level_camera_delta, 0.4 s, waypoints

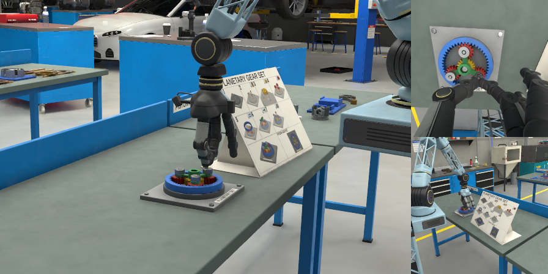R 18 397 1508, 0 100 1, 42 0 91, 0, tips 0 -13 176, 30 95 176, 0 6 178, -30 95 176. Camera 1351, 1 22 97, 100 -3 0

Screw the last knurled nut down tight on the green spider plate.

R498501501500401500501t500503499i500511495m500497499r500511494
